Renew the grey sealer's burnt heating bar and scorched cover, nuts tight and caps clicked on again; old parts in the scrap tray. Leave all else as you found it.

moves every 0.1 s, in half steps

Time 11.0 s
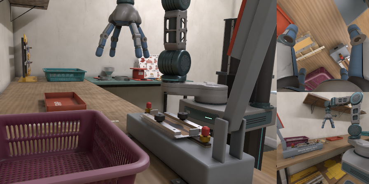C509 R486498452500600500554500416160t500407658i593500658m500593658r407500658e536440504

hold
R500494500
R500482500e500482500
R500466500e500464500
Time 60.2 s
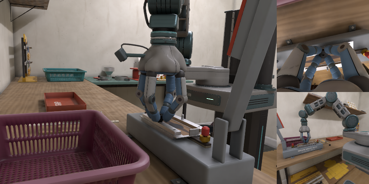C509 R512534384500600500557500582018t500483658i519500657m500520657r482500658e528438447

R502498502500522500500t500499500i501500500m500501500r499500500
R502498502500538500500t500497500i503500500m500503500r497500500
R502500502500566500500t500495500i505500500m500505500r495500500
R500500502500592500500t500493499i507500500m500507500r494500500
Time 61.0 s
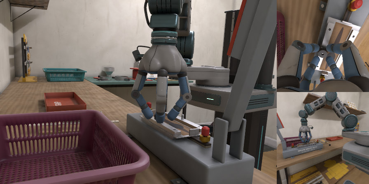C509 R512534384500600500599500490033t500474657i526500657m500526657r474500658e529436447

R498500500500606500500
R500500500500606500500
R500500500500604500500
R500500500500604500500
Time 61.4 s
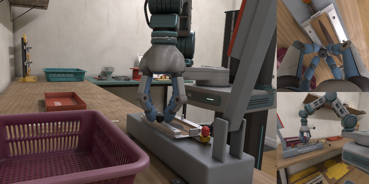C509 R512534384500600500555500417032t500475657i525500657m500526657r474500658e529436446

R500500502500604500500
R500500500500604500500
R500500500500604498500
R500500500500606498500
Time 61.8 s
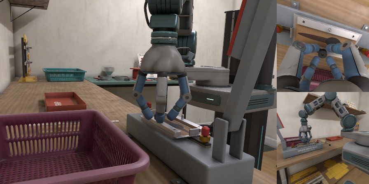C509 R512534384500600500480500402032t500475657i525500657m500526657r474500658e530434445

R498500500500606500500
R500500500500604500500
R500500500500604500500e500500500
R500500502500604500500
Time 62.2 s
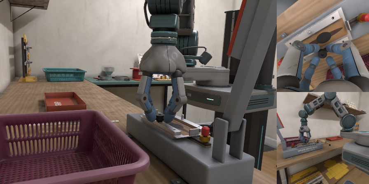C509 R512534384500600500417500445032t500475657i525500657m500526657r474500658e531434444

R500500502500604500500
R500500500500606500500
R500500500500606500500
R500500500500604500500
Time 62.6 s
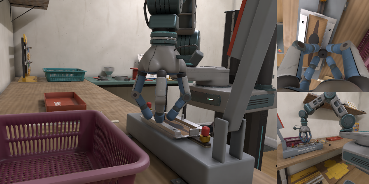C509 R512534384500600500402500520032t500475657i525500657m500526657r474500658e532433444

R502500500500604500500
R500500500500604500500
R500500500500604500500
R500500500500604500500
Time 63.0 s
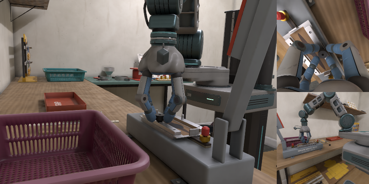C509 R512534384500600500445500583032t500475657i525500657m500526657r474500658e533432442

R500500500500606500500e504498499
R500500500500598500500
R500500502500560500500
R502500500500522500500
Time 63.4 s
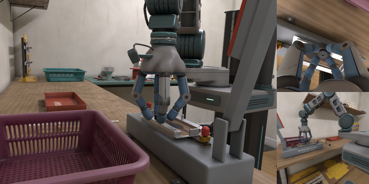C509 R512534384500600500498500600032t500475657i525500657m500526657r474500658e534431442

hold
hold
R500498500500494500500t500504500i496500500m500495500r506500499
R500498500500490500500
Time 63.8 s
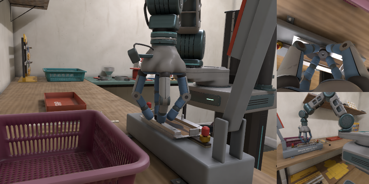C509 R512534384500600500496500600028t500477657i524500657m500524657r477500658e534431442

R500500500500486500500t500504500i496500500m500495500r506500500
R500500500500474500500t500504500i496500500m500495500r505500500
R498500500500442502500t500504500i496500500m500495500r504500500
R498500500500412500500t500505500i501500500m500499500r501500500
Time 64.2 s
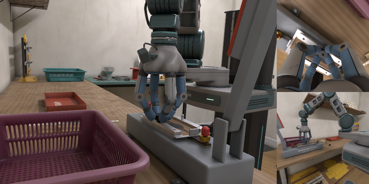C509 R512534384500600500464500593020t500480658i521500658m500520658r481500658e534431442

R500500500500398500500t500502499i496500498m500495498r505500498
R500500500500394500500t500506496i489500494m500488493r513500493
R498500500500394500500t500510494i482500491m500481490r519500490
R498500500500394500500t500511494m500481490
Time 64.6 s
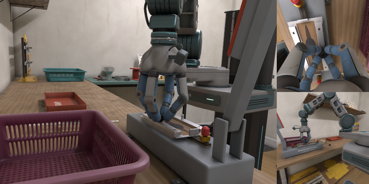C509 R512534384500600500409500541018t500482657i519500656m500519657r482500657e533432443

R500498500500392500500t500510495m500482491
R500498500500392500500
R500498498500394500500
R500498498500394500500
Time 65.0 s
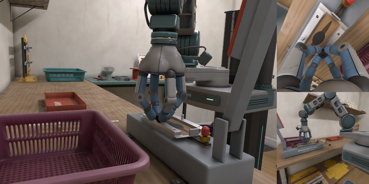C509 R512534384500600500407500463018t500482656i519500656m500519657r482500657e532433444

R500498498500394500500e490508508
R500498500500394500500
R500498500500394498500
R500498498500394498500
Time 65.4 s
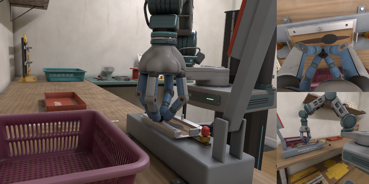C509 R512534384500600500461500408018t500482656i519500656m500519657r482500657e530434445

R500498498500392500500
R500498500500392500500
R502498500500394500500
R502498500500394500500
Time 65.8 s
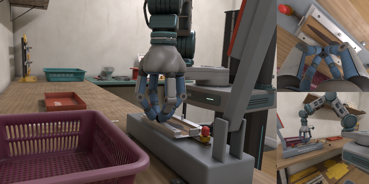C509 R512534384500600500539500408018t500482656i519500656m500519657r482500657e530435446

R502498500500394500500
R502498500500394500500
R502498500500394500500
R502498500500394500500
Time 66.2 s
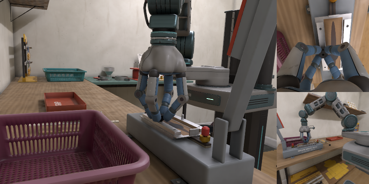C509 R512534384500600500589500454018t500482656i519500656m500519657r482500657e529436446

R502498500500394500500
R502498500500394500500
R500498500500394500500
R500498502500392500500
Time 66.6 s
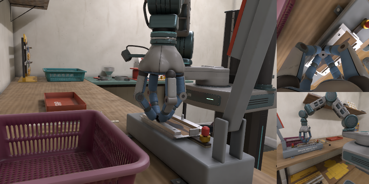C509 R512534384500600500591500540018t500482656i519500657m500519657r482500657e529437447

R500498502500392500500e497510507
R500498500500402500500
R500498500500438500500
hold
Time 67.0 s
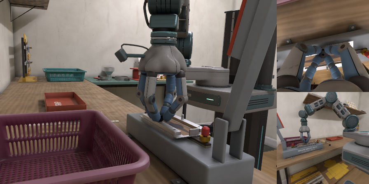C509 R512534384500600501556499583018t500482656i519500657m500519657r482500657e528438447

hold
Rt500506497i490501495m500487493r513501493
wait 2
Rr513501494
R500496502
hold
Rt500507497i488501495m500486493r514501493
Rt500509496i486501493m500484492r516501491
Rt500510495i484501492m500482490r518501490
R500498500500502500500t500505498i492500497m500491496r509500496
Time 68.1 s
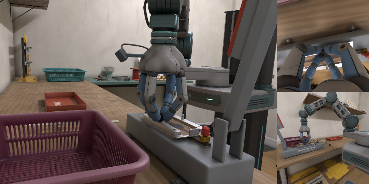C509 R512534384500600500555500584018t500481656i519500657m500519657r482500657e528438447

R500496502500506500500t500499500i501500500m500501500r499500500
R500496502500514500500t500497500i502500500m500502500r497500500
R500498500500526500500t500496500i504500500m500504500r496500500
R500500500500550500500i504500500
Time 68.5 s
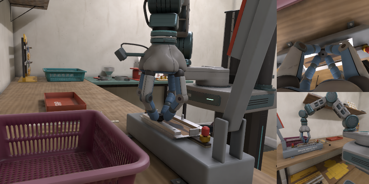C509 R512533384500600500567500574025t500478657i522500657m500522657r479500657e528438448

R500500500500582500500t500498500i502500500m500503500r496500500
R500500500500604500500t500498500i502500500m500503500
R500500500500612500500
R500500500500612500500
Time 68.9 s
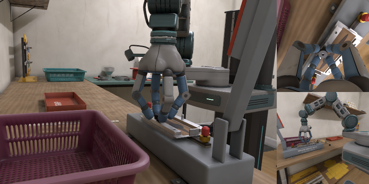C509 R512534384500600500599500517030t500476657i524500657m500525657r476500657e529437447

R500500500500612500500r499500500
R500500500502612500500t500499501
R500500500500612500500
R500500500500612500500
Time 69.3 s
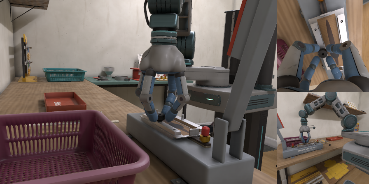C509 R512534384500600500572500430031t500475658i525500657m500525657r475500658e530436446

R500500502500612500500e498502500
R500500500500610500500
R500500502500610500500
R500500500500612500500
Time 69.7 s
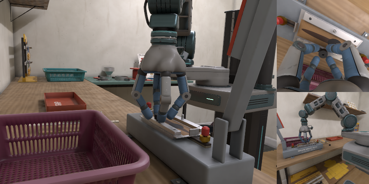C509 R512534384500600500497500400031t500474658i525500657m500525657r475500658e530435446

R500500498500612500500
R500500500500612500500
R500500500500612500500
R500500500498612500500
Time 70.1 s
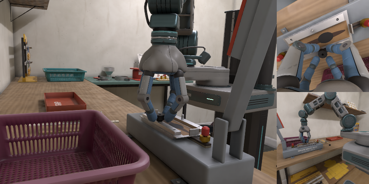C509 R512534384500600500423500436031t500474658i525500657m500525657r475500658e531434445

R500500502498612500500
R500500500500610500500
R500500500500610500500
R500500500500612500500
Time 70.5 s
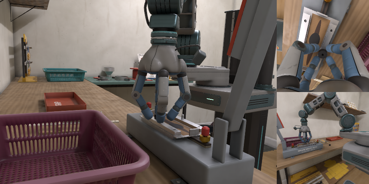C509 R512534384500600500401500513031t500474658i525500657m500525657r475500658e532433444

R500500502500612500500
R500500500500612500500e502498498
R500500498500612500500
R500500500500612500500
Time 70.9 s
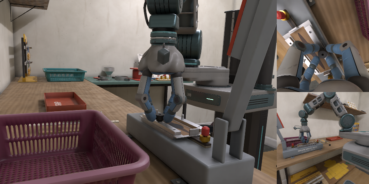C509 R512534384500600500444500583031t500474658i525500657m500525657r475500658e533432443

R500500500500610500500
R500498500500586500500
R500498502500542500500
hold
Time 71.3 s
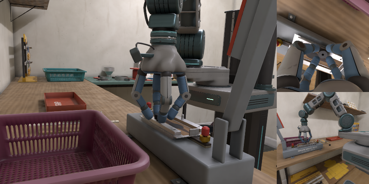C509 R512534384500600500490500600031t500474658i525500657m500525657r475500658e534431442

hold
R500500500500500500500
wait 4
R500502500
hold
hold
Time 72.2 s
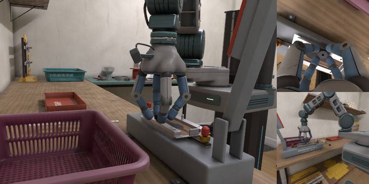C509 R512534384500600500490500600031t500474658i525500657m500525657r475500658e534431442

hold
R500500500500496500500t500506500i496500501m500495500r505500500
R500500500500492500500
R500500500500484500500t500506500i496500500r505500500
R500500500500474500500t500506500i494500500m500495500r505500500
